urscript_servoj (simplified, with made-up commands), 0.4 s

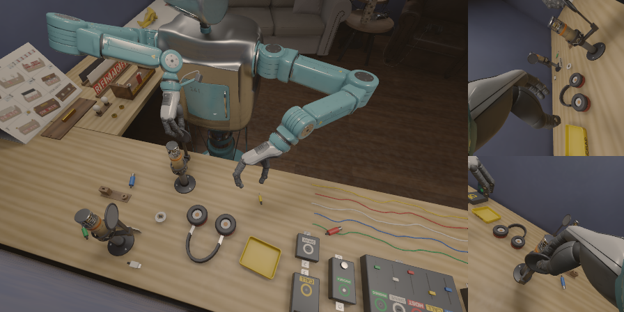R joints 128 19 -101 138 67 -83 132, 372 -12 253, 9 20 -98, 99 -8 7, 2, tips 15 37 124, 22 53 126, 4 55 125. L joints 96 79 -84 123 90 -43 -25, 488 267 232, 39 2 -92, -44 88 -16, 52, tips 15 -13 124, 21 -81 125, 4 -80 125. Torso joints 284. Base. Camera 834 302 823, -58 -15 -80, -26 97 0
right: servoj([2.2324, 0.3274, -1.7632, 2.4171, 1.1748, -1.4556, 2.3030])
right: rq_move(248)
right: set_thumb([0.015, 0.037, 0.124])
right: set_index([0.022, 0.053, 0.126])
right: set_middle([0.004, 0.055, 0.125])
left: servoj([1.6819, 1.3831, -1.4700, 2.1416, 1.5639, -0.7497, -0.4320])
left: rq_move(116)
left: set_thumb([0.015, -0.013, 0.124])
left: set_index([0.021, -0.081, 0.125])
left: set_middle([0.004, -0.080, 0.125])
set_torso([0.284])
set_base([0.000, 0.000, 0.0000])

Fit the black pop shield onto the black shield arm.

right: rq_move(233)
right: set_thumb([0.015, 0.033, 0.125])
right: set_index([0.022, 0.056, 0.126])
right: set_middle([0.004, 0.058, 0.125])
set_base([0.000, 0.000, 0.0002])
